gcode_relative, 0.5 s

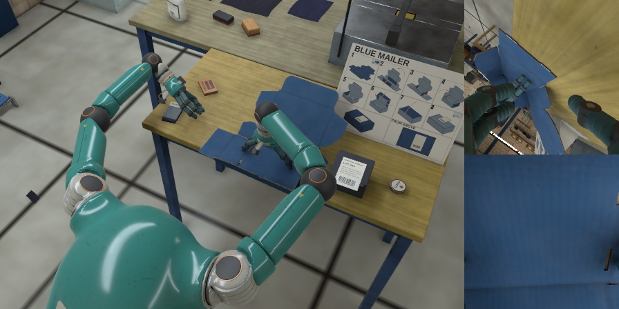R 612 -58 809, 10 -1 -99, 0 100 -1, 126, tips 0 -88 137, 12 88 138, -12 87 139. L 633 237 869, -6 -84 -54, 79 28 -54, 57, tips 0 38 145, 12 -37 147, -12 -37 147. Base. Camera -269 -468 1976, 55 34 -77, 52 -86 -1

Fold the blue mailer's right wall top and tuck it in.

T1 G91 G1 X-4.7 Y23.5 Z-7.7
T2 G91 G1 X0.7 Y2.0 Z0.2 A-0.3 B0.4 C-0.3 S57.5
